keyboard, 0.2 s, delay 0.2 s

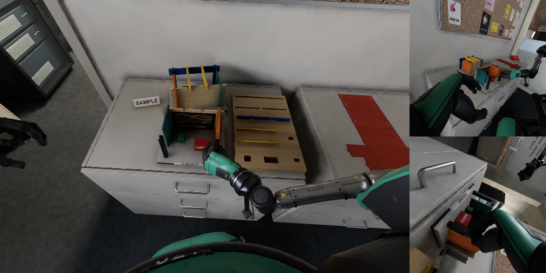R 50 498 303, 5 31 95, -100 3 4, 7, tips 15 36 125, 24 58 126, 5 58 126, -10 43 56, -22 42 51. L -395 369 210, 73 64 -25, -45 17 -88, 45, tips 15 -17 125, 24 -77 125, 6 -77 126, -10 -41 66, -21 -39 60. Base. Head -14 50. Camera 1318, 2 82 57, 100 -2 0

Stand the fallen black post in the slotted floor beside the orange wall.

R> d1 x7
